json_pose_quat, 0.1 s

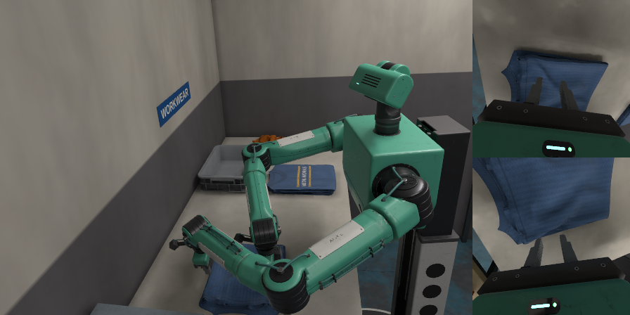R 450 119 125, -6 -30 -95, -18 -94 30, 34. L 656 92 128, -5 -30 -95, -17 -94 30, 34. Base. Camera 472 1111 1016, 5 -90 -43, -100 -1 -9
{"right": {"position": [0.450, 0.119, 0.125], "rotation": [0.153, 0.984, -0.092, -0.014], "gripper": 0.034}, "left": {"position": [0.656, 0.092, 0.128], "rotation": [0.153, 0.984, -0.088, -0.012], "gripper": 0.034}, "base": [0.000, 0.000, 0.000]}

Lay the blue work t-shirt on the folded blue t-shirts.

{"right": {"position": [0.444, 0.091, 0.138], "rotation": [0.130, 0.987, -0.094, -0.016], "gripper": 0.036}, "left": {"position": [0.650, 0.062, 0.140], "rotation": [0.128, 0.988, -0.088, -0.010], "gripper": 0.035}}
